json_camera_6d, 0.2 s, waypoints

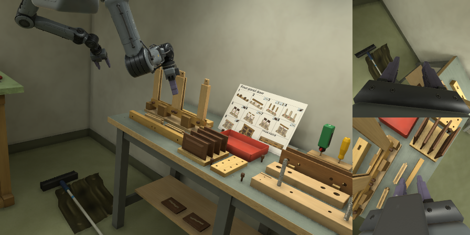R -5 -131 1527, 25 95 21, -4 23 -97, 30. L -469 -335 1958, 15 57 81, 98 -17 -6, 58. Base. Camera 1452, 12 -93 -34
{"right": {"position": [-0.005, -0.131, 1.527], "rotation": [0.968, -0.230, -0.098, -0.043, 0.232, -0.972], "gripper": 0.030}, "left": {"position": [-0.469, -0.335, 1.958], "rotation": [-0.105, -0.806, 0.583, 0.983, -0.172, -0.061], "gripper": 0.058}, "base": [0.000, 0.000, 0.000]}

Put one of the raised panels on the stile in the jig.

{"right": {"position": [0.014, -0.105, 1.495], "rotation": [0.973, -0.111, -0.201, -0.167, 0.260, -0.951], "gripper": 0.030}, "left": {"position": [-0.469, -0.336, 1.958], "rotation": [-0.105, -0.806, 0.582, 0.983, -0.171, -0.060], "gripper": 0.058}, "base": [0.000, 0.000, 0.000]}
